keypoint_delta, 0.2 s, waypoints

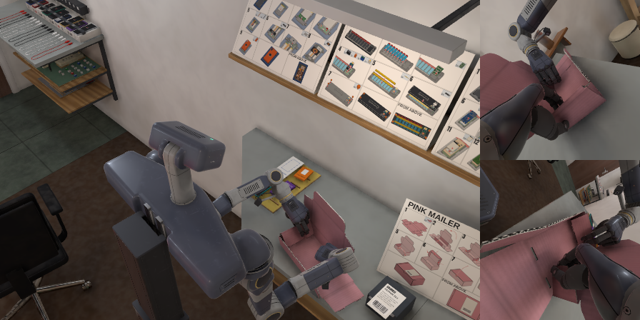R 264 1523 1054, 35 90 27, -72 8 69, 0, tips 29 51 120, 20 59 126, 4 53 124, -12 51 122, -27 54 109. L 166 1500 1205, 30 95 -5, -46 19 87, 25, tips 15 -28 124, 23 -69 125, 6 -67 124, -10 -43 57, -22 -42 51. Base. Camera 1545, -3 68 73, 100 5 0

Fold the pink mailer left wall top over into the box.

R500501499500499502500499502t488502499i501492498m500500500r500500500l500500500 L500501500499500504503498496t499499500i500501500m500500500r500501503l501501502 B500500500
